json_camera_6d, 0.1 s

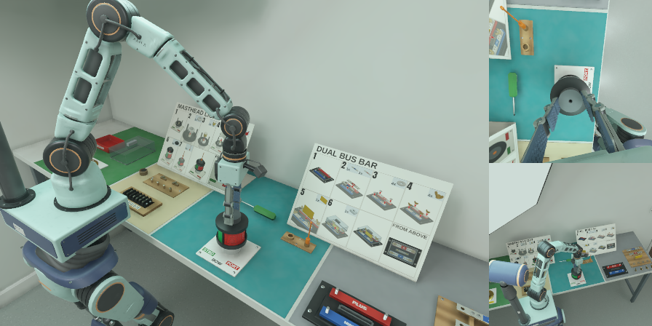R -35 143 892, -5 87 49, -29 45 -84, 50. Base. Camera 712, 4 -87 -49
{"arm": {"position": [-0.035, 0.143, 0.892], "rotation": [0.957, 0.178, -0.228, -0.285, 0.454, -0.844], "gripper": 0.050}, "base": [0.000, 0.000, 0.000]}

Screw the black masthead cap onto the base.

{"arm": {"position": [-0.035, 0.147, 0.895], "rotation": [0.957, 0.179, -0.228, -0.286, 0.455, -0.843], "gripper": 0.042}, "base": [0.000, 0.000, 0.000]}
